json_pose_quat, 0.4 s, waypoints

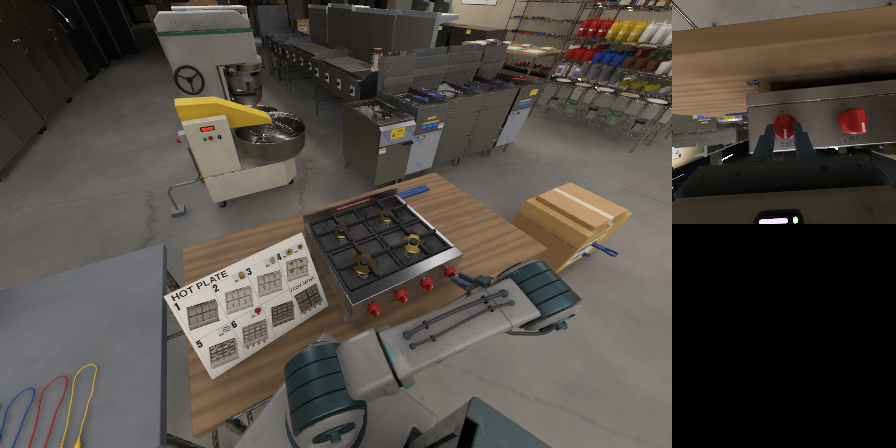R -58 -602 111, 80 -41 -43, 46 89 0, 26. Base. Head -53 43. Camera -27 83 861, 44 -59 -68, -80 -60 0
{"arm": {"position": [-0.058, -0.602, 0.111], "rotation": [0.519, 0.202, 0.821, -0.125], "gripper": 0.026}, "base": [0.000, 0.000, 0.000], "head": [-0.928, 0.745]}

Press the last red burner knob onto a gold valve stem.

{"arm": {"position": [-0.082, -0.588, 0.114], "rotation": [0.520, 0.198, 0.822, -0.122], "gripper": 0.035}}
